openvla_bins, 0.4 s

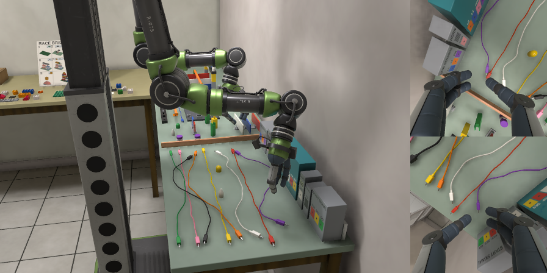R 210 142 1055, 2 90 44, 52 -39 76, 25, tips 0 -21 145, 12 21 146, -12 21 146. L 131 -72 1432, 31 88 37, -83 44 -35, 25, tips 0 21 145, 12 -20 147, -12 -20 147. Base. Camera 1508, -2 -90 -44

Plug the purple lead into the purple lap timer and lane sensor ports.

135 173 143 128 131 130 51 128 128 128 128 128 128 128 128 128 132 185 151 135 110 164 50 128 128 128 128 128 128 128 128 128 128 128 128
